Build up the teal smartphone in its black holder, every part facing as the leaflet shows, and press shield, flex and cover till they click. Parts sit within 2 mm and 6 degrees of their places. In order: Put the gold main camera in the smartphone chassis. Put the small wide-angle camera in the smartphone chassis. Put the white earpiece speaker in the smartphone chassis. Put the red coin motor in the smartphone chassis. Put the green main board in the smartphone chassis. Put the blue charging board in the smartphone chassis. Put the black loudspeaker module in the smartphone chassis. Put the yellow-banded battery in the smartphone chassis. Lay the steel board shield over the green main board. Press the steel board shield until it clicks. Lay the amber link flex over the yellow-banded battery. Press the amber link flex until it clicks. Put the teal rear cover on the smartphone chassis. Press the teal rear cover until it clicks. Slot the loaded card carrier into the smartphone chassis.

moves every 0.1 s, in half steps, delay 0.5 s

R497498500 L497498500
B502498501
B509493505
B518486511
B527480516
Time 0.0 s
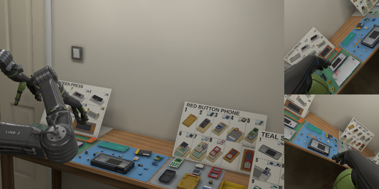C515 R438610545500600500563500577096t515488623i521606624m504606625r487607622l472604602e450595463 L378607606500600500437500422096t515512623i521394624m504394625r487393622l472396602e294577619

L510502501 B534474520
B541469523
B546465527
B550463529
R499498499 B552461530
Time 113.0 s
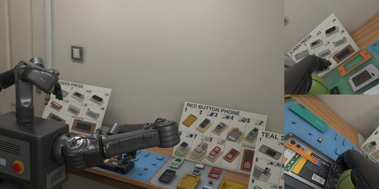C515 R490677604500600501547499588002t518535606i518559608m506543574r490540566l479539560e529608528 L392621660501600500460500409096t515512623i521394624m504394625r487393622l472396602e315608628

R501498498t500504501
R501490498
R500482500t500500499i500498499
R500474500504500498500t500502498i500496498m500500498r500500498l500500498
R501474498508500496500m500500497r500500497
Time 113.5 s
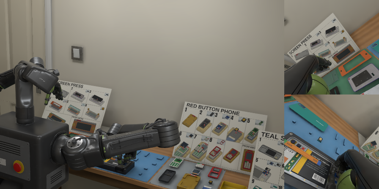C515 R490678603500600500547500588000t518538606i519551608m506543574r490540566l479539560e529608528 L392621660501600500460500409096t515512623i521394624m504394625r487393622l472396602e315608628

R502492497507500497500m500500497l501500497
R503510500504502498500m500500497r500500497l501501498
R500512500m500500497l500501498
R498504499501500498500r499501498
hold
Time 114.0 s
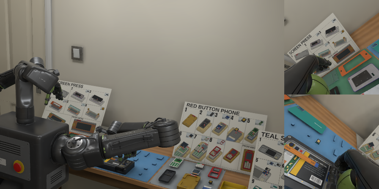C515 R490674604501600502547498588000t517540606i519551608m506543573r490540565l478539558e529607527 L392621660501600500460500409096t515512623i521394624m504394625r487393622l472396602e315608628

Ri501498499
hold
Rt500502499
Ri500498498
R498498499
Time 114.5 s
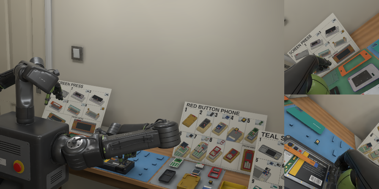C515 R491675604503600505547495588000t517540606i519551608m507544569r490541561l478540555e530608527 L392621660501600500460500409096t515512623i521394624m504394625r487393622l472396602e315608628

hold
hold
hold
R498490499t500500499i500500499
R498484499t500497500i499505500m500500502r500500502l501500501
R500480497t500493501i499509501m500499504r501498503l500500502
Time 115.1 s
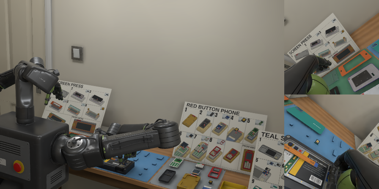C515 R490675604503600505547495588000t517540606i519551608m507544569r490541561l478540555e530608527 L392621660501600500460500409096t515512623i521394624m504394625r487393622l472396602e315608628

R500482497t500493500i499510500r500498504
R498488499i499507500m500500502r500499503l500500502
Rm500501502
Rr500501501
Rr500501501l500499501
R498496499
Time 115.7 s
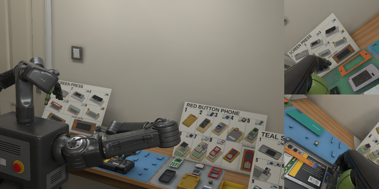C515 R490673604503600505547495588000t517537606i519556608m507543571r490540562l479540556e530607526 L392621660501600500460500409096t515512623i521394624m504394625r487393622l472396602e315608628

R488494506499500502500
R477490515498500503500l501500501
R468496521496500502500e486478547
R465504522493502503500e482480556
R470512518e482486549
R479514512499500502500e490498532
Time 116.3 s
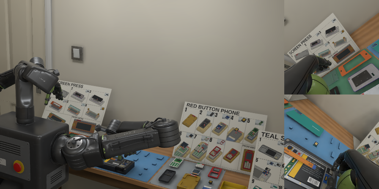C515 R490671604503600505547495588007t517532606i518563608m507544574r490540566l478539559e529607526 L392621660501600500460500409096t515512623i521394624m504394625r487393622l472396602e315608628

R489506505499500502500
hold
hold
hold
R500506497
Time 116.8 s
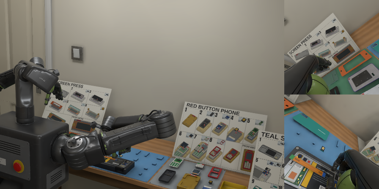C515 R483671609500600501548499588007t517532606i518563608m507544574r490540566l479539560e526602538 L392621660501600500460500409096t515512623i521394624m504394625r487393622l472396602e315608628

R501514498
R501516498
R500512500
R498510499
R500508497
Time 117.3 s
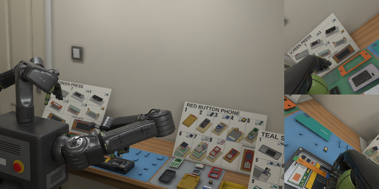C515 R481673610500600500548500587007t517532606i518563608m507544574r490540566l479539560e525602540 L392621660501600500460500409096t515512623i521394624m504394625r487393622l472396602e315608628

hold
R500500497500498500500i500499500
Ri500499501
hold
Rt500504501i500496501
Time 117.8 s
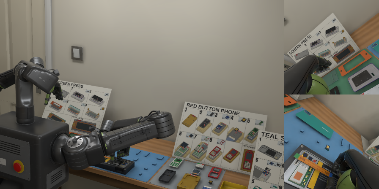C515 R481677610500600500548500587007t517532606i518563608m507544574r490540566l479539560e525604541 L392621660501600500460500409096t515512623i521394624m504394625r487393622l472396602e315608628

hold
Rt500504500i500496500
Ri500496500
R500502497i500496500
Rt500497500i500500499
Rt501500499i501498499m500500499r500500498l500500498
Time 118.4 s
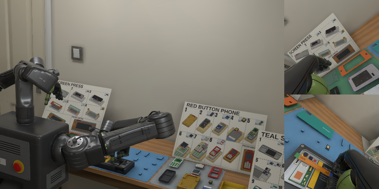C515 R481677610500600500548500588006t517532606i518562608m507544574r490540566l479539560e526605541 L392621660501600500460500409096t515512623i521394624m504394625r487393622l472396602e315608628

Rm500500497r500500497
R500498497t500502499i500497500r500500497l500500497
R501490496t500502499m500500497r500500497
R505482493i500497499m500500497r500500497l501501498
R514474490t500503499m500500497r500500497l501501498
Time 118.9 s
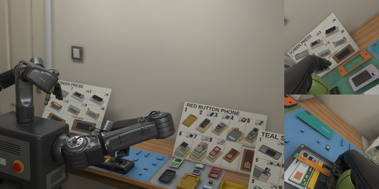C515 R481677610500600500548500588000t517536606i518557608m507544574r490540566l479539560e526605541 L392621660501600500460500409096t515512623i521394624m504394625r487393622l472396602e315608628

R523474485501500498500m500500497r500501498l500501498
R531484478r500501498
R533498474i500499500l500500499
R527508480t500501500i500499500r500501499
R518514486500500497500t500503501i500497501m499500508r500499507l500499506
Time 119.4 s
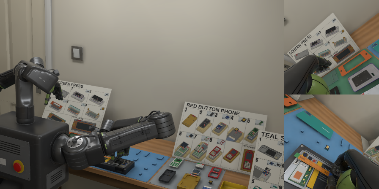C515 R482676610500600500548500588000t518535606i519556608m507544570r490540562l479540556e526604540 L392621660501600500460500409096t515512623i521394624m504394625r487393622l472396602e315608628

R509510491
Rt500503501
Rt500500499i500499500
Rt500502499i500497499m500500498r500500498l501500498
Rm500500497r500500497
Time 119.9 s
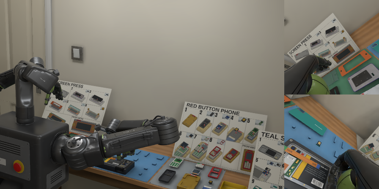C515 R489674604500600500548500588000t518538605i519553607m507544567r490541559l479540554e529606529 L392621660501600500460500409096t515512623i521394624m504394625r487393622l472396602e315608628

Rm500500497r500500497l501500497
R500496497
R500488497t500499499i500502499m500500501r499500500l500500501
R498482499t500495500i499508500m500500502r500500502
R498480499t500493500i499510500m500500502
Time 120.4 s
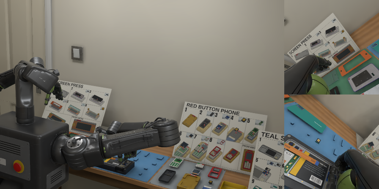C515 R490675604501600500548499588000t518540606i519552608m506543573r490540565l479539559e529607528 L392621660501600500460500409096t515512623i521394624m504394625r487393622l472396602e315608628

R500484500m500500502r500500502l500500502
R500490497
R500496497
hold
hold
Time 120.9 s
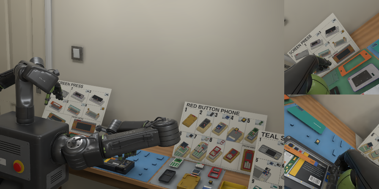C515 R490673603501600500548499588000t517537606i519556608m506543572r490540564l479539558e529607527 L392621660501600500460500409096t515512623i521394624m504394625r487393622l472396602e315608628

R487494508503500500500
R474490519503498500500
R468496524504498498500
R467504526506498499500
R472510522506498499500
R481512513
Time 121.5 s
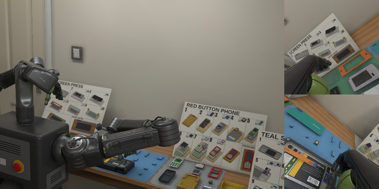C515 R490671604501600500548499588005t517533606i518562608m506543574r490540566l479539560e529606527 L392621660501600500460500409096t515512623i521394624m504394625r487393622l472396602e315608628

R489508505503498500500
hold
hold
hold
R501506498
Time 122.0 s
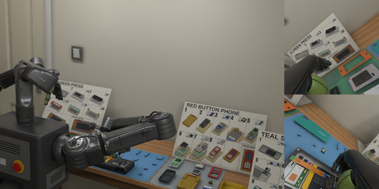C515 R482672610503600504546495589005t517533606i518562608m506543574r490540566l479539560e526604538 L392621660501600500460500409096t515512623i521394624m504394625r487393622l472396602e315608628

R501512498
R500514500
R498512499
R500510497
R500508497502500501500e499500502
hold
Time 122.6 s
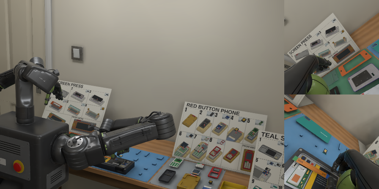C515 R482674611503600505545494589005t517533606i518562608m506543574r490540566l479539560e526605539 L392621660501600500460500409096t515512623i521394624m504394625r487393622l472396602e315608628

hold
hold
Rt500505501i500495500
hold
Rt500504500i500495500
